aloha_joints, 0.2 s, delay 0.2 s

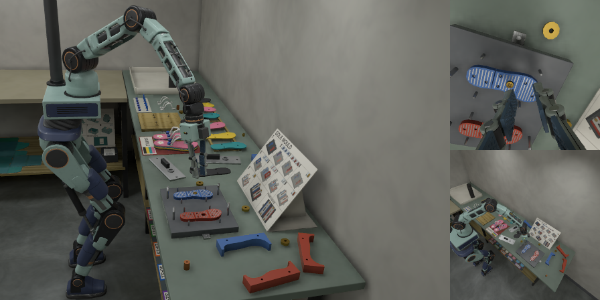R joints 42 52 -14 80 15 38 -3, 431 -506 845, 11 -18 -98, 84 54 -1, 27. Torso joints 351. Base. Camera 99 -1838 1559, 28 87 -41, 96 -27 8
[0.732, 0.914, -0.249, 1.391, 0.267, 0.662, -0.059, 0.20, 0.351, 0.000, 0.000, 0.000]

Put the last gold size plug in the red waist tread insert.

[0.599, 0.849, -0.216, 1.522, 0.240, 0.578, -0.055, 0.20, 0.351, 0.000, 0.000, 0.000]
